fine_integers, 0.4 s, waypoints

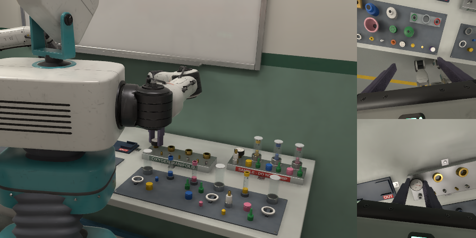R 619 -169 814, 0 0 -100, -63 -77 0, 39. L 366 141 1008, 0 0 -100, 0 -100 0, 128. Base. Camera -821 -373 1435, 94 8 -34, 9 -100 3
61901,-16888,81426,-29552,10526,-6,3877,36589,14149,100795,31413,2,-2,12800,0,0,0

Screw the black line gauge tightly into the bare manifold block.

61892,-16892,81417,-23018,21323,-33,3398,36586,14151,100817,31413,2,-2,12800,-11,2,0
